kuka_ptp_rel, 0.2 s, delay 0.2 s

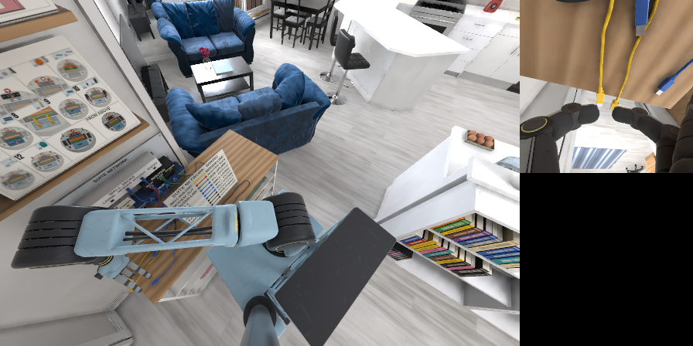R joints -58 71 -10 79 -135 -38 -12, 466 640 881, -22 17 -96, -86 -50 11, 17, tips 0 -22 158, 30 124 158, 0 18 159, -30 123 158. Torso joints 760. Base. Camera -7 159 1898, 41 -35 -84, -65 -76 0

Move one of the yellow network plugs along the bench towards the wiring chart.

PTP_REL {A1 -0.04, A2 0.20, A3 -0.07, A4 -0.33, A5 0.09, A6 -0.05, A7 0.33}
GRIP(18.9)
